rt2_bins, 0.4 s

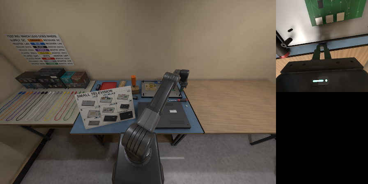R 678 -502 22, -2 -17 -98, 99 -10 0, 12. Base. Head 0 45. Camera -85 -3 757, 71 0 -71, 0 -100 0

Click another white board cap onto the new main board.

0 128 128 149 128 128 128 255 128 128 128 128 128
